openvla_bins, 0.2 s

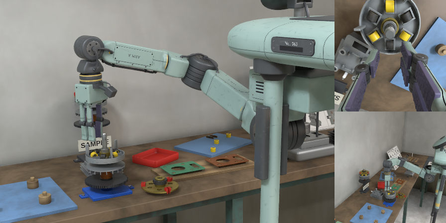R -212 62 1613, 3 98 21, -55 19 -81, 34. Base. Camera 1377, -3 -98 -21

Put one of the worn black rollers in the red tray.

128 129 128 128 128 128 36 128 128 128
